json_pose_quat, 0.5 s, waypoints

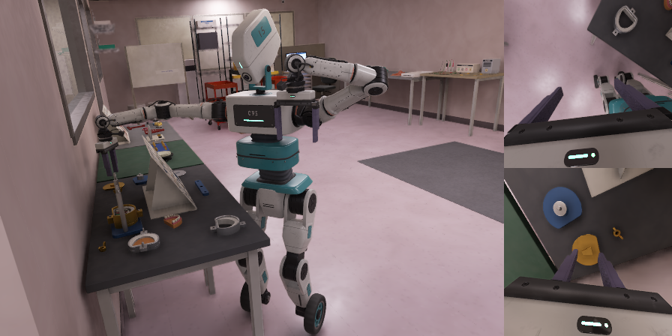R 368 -719 946, -1 0 -100, 94 35 -1, 50. L 312 277 1173, 0 0 -100, 0 -100 0, 128. Base. Camera 1488 808 1498, -80 -50 -32, -51 86 -7
{"right": {"position": [0.368, -0.719, 0.946], "rotation": [0.003, -0.570, -0.822, 0.002], "gripper": 0.050}, "left": {"position": [0.312, 0.277, 1.173], "rotation": [0.000, 1.000, 0.000, 0.000], "gripper": 0.128}, "base": [0.000, 0.000, 0.000]}

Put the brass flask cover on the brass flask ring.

{"right": {"position": [0.371, -0.730, 0.899], "rotation": [0.000, -0.396, -0.918, -0.001]}}
